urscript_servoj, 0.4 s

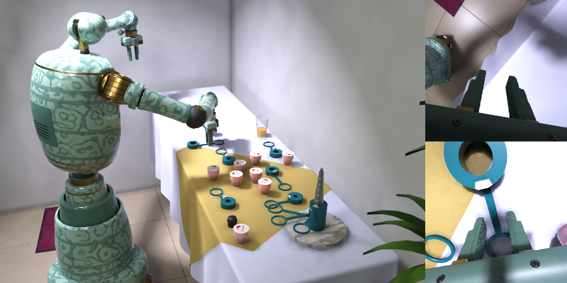R joints 67 40 -70 84 -146 102 37, 539 -257 12, 0 0 -100, 47 88 0, 30. L joints 117 45 -97 62 142 -125 146, 595 383 306, 0 -1 -100, 100 -9 0, 30. Torso joints 272. Base. Camera -812 -1647 928, 64 64 -43, 70 -71 -2
servoj([1.1733, 0.7018, -1.2254, 1.4639, -2.5492, 1.7828, 0.6426]) # right
rq_move(186) # right
servoj([2.0494, 0.7807, -1.6894, 1.0821, 2.4856, -2.1778, 2.5488]) # left
rq_move(185) # left
set_torso([0.272])
set_base([0.000, 0.000, 0.0000])

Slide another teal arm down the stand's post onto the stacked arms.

servoj([1.1727, 0.7048, -1.2259, 1.4686, -2.5491, 1.7828, 0.6445]) # right
rq_move(255) # right
servoj([2.0506, 0.7805, -1.6895, 1.0819, 2.4866, -2.1788, 2.5494]) # left
